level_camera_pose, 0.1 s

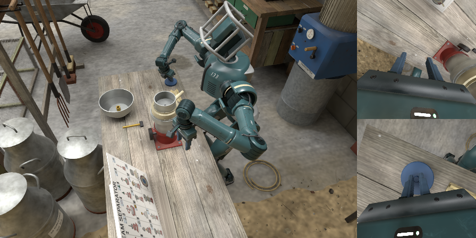R -47 1100 1396, 27 91 32, 78 -1 -62, 15. L 29 864 652, -1 100 0, -56 -1 83, 52. Base. Camera 1854, 1 74 68, 100 -1 0
R488775599527591532578499438015 L507716413499600500444499583052 B500500500

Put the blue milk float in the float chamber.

R488768597528591532577499436000
